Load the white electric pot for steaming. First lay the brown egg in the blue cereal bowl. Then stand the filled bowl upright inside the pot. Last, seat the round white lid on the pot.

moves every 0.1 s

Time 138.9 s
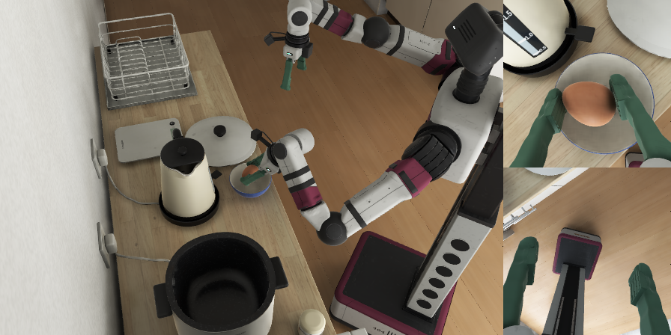C548 R533719543500600500548500587100e590683552 L499759481439577518528500596049e554746424

L503526506
L501529505
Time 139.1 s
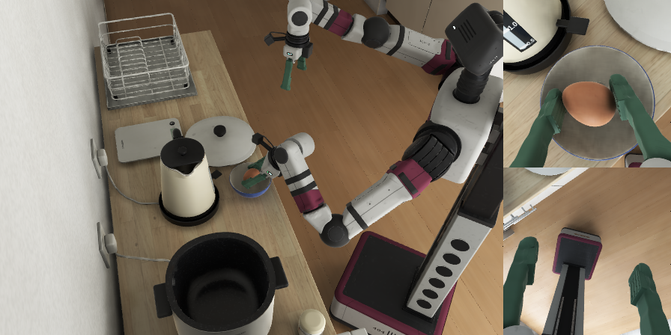C548 R533719543500600500548500587100e590683552 L500765483439577518528500596049e557751425

L500525502
L500517500500500500510
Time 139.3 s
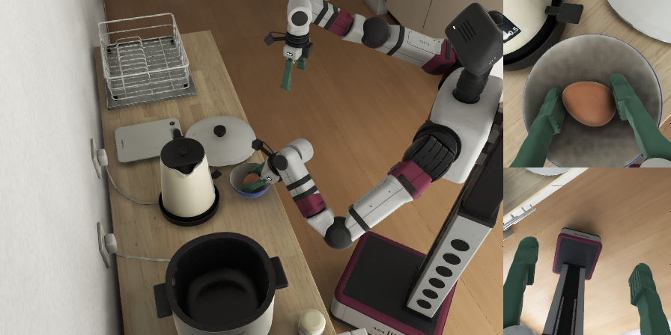C548 R533719543500600500548500587100e590683552 L499771483439577518528500596049e560755426

L500508500500500500508
hold
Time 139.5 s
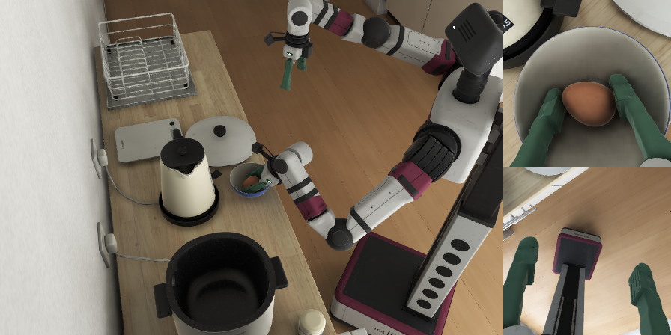C548 R533719543500600500548500587100e590683552 L499773483439577518528500596052e561756426

L500500500
hold
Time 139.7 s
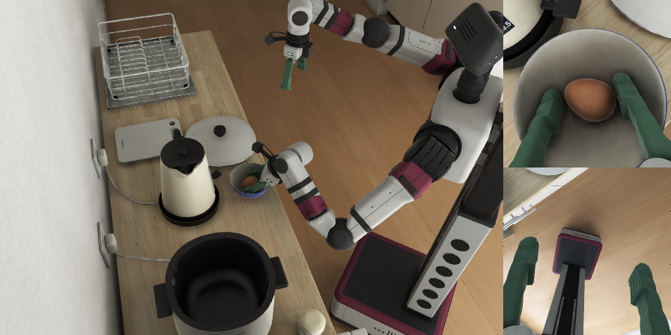C548 R534718543500600500548500587100e590683552 L499773483439577518529500596058e561756426

hold
hold
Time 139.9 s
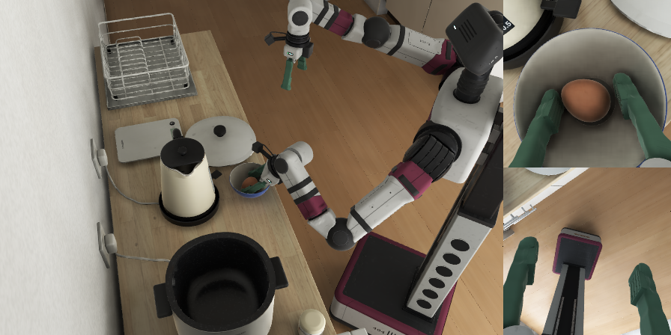C548 R534719543500600500549500587100e590683552 L499773483439577518529501596057e561756426

hold
hold
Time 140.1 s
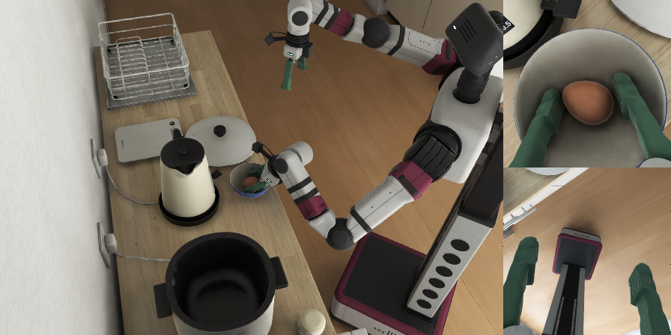C548 R534719543500600500549500587100e590683552 L499773483439577518529501596057e561756426

hold
hold
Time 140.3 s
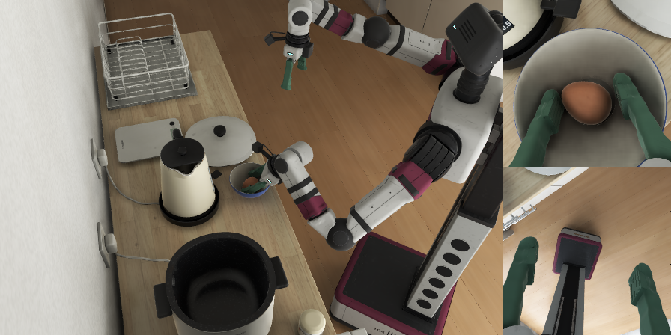C548 R534719543500600500549500587100e590683552 L499773483439577518529501596057e561756426

hold
hold
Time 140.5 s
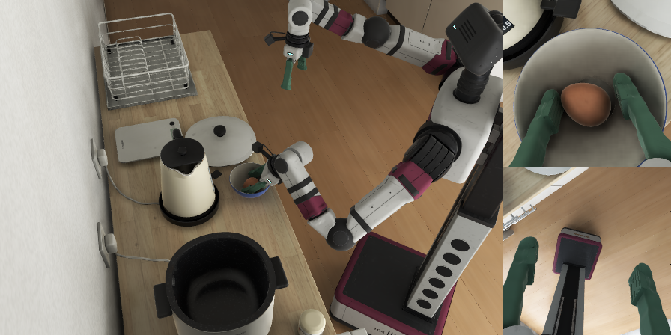C548 R534719543500600500549500587100e590683552 L499773483439577518529501596057e561756426

hold
hold
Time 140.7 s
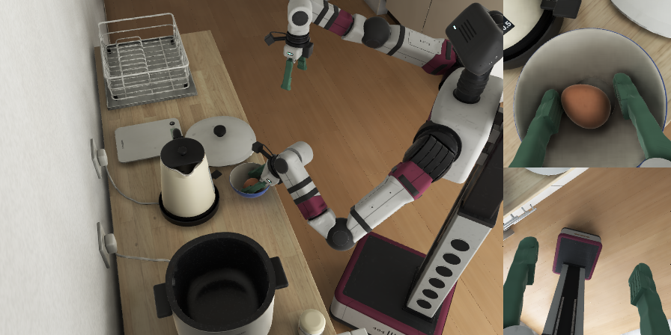C548 R534719543500600500548500587100e590683552 L499773483439577518529501596057e561756426

L503492499
L507480498
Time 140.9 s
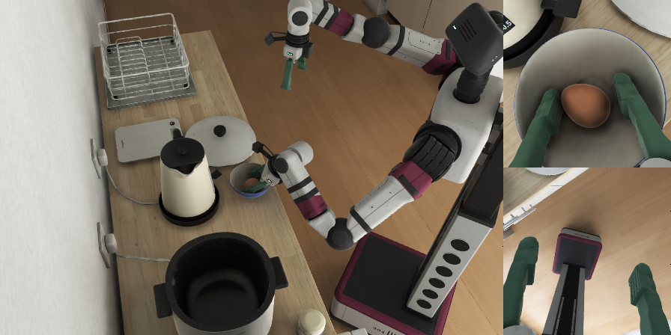C548 R534719543500600500549500587100e590683552 L500772483439577518529501596058e560755426

L510466497
L512458495501499499490
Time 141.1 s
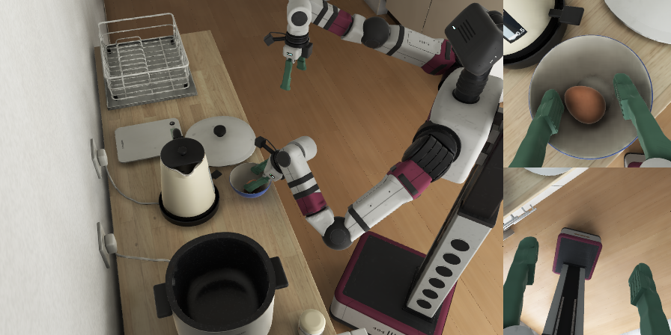C548 R533719543500600500548500587100e590683552 L502765482439577518528500596058e557751424

L512461490507494494500
L511470484514487490482
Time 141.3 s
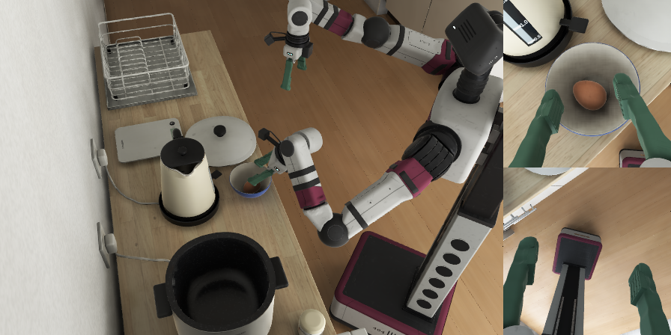C548 R534719543500600500548500587100e590683552 L505756481441578519525495597057e554743421

L508485480515481489500
L504499477513478490481
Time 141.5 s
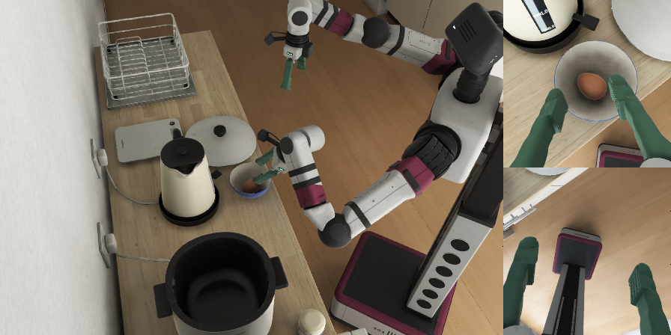C548 R534719543500600500548500587100e590683552 L507752476445581520510482598044e553736415

L502509476512478491500
L502513478512481492495
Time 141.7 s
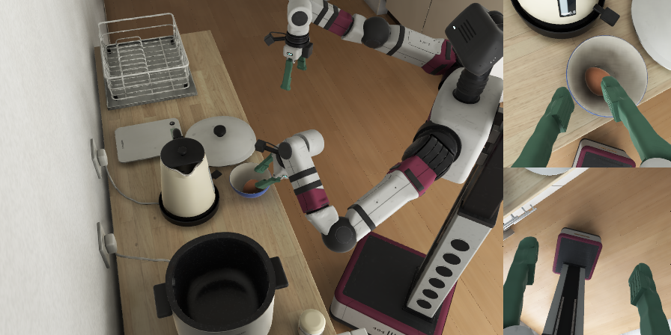C548 R533719543500600500548500587100e590683552 L507754471447583519492473596033e556733410

L502511483509486493500
L501508489506491495500
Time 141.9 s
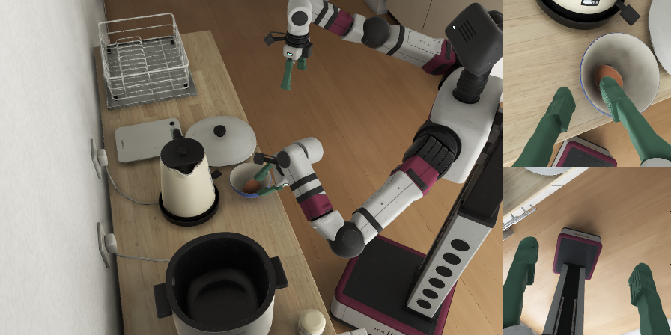C548 R533719543500600500548500587100e590683552 L508756467449584519479467592030e558731406

L501504495503495498500
hold
